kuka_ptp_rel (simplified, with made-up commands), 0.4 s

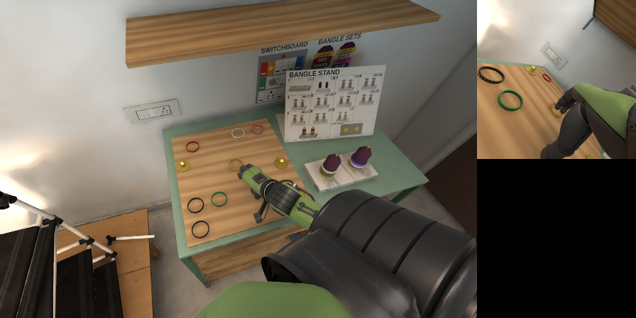R joints -27 32 118 -39 28, 395 -303 78, 28 -12 -95, 96 -1 28, 74, tips 14 2 125, 21 91 126, 4 91 126, -13 92 121. Torso joints 783. Base. Head -37 53. Camera 109 -44 749, 48 -36 -80, -60 -80 0

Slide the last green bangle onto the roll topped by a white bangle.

PTP_REL {A1 15.67, A2 -18.82, A3 -0.72, A4 -25.62, A5 -11.84}
GRIP(73.9)
